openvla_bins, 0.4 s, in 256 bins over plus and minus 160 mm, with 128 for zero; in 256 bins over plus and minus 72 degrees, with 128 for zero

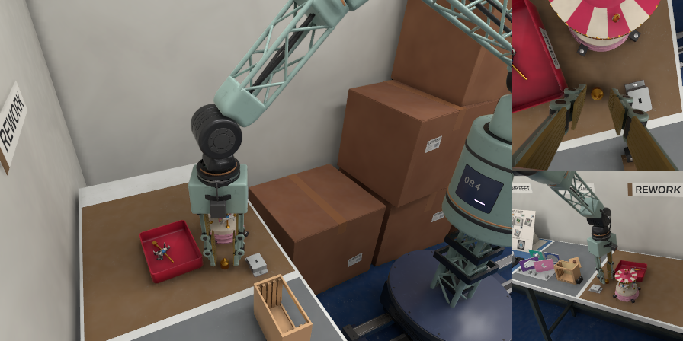R -78 208 837, 0 84 54, 100 0 1, 42. Camera 668, 0 -84 -54

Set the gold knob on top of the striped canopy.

128 135 133 128 128 128 61
